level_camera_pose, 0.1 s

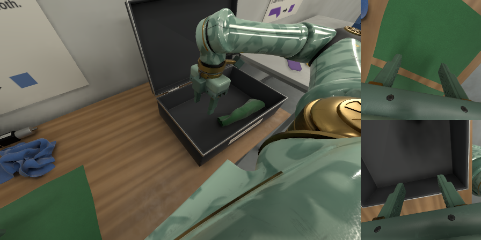R 78 324 323, 0 100 0, 57 0 -82, 58. L -423 378 13, 1 100 -1, 76 -2 -65, 66. Base. Head -40 52. Camera 517, 0 78 62, 100 0 0
R519581331500600500557500418058 L394595253501600499576498435066 B500500500 E500500

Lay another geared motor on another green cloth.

R519581331500600500557500417058 B503533480
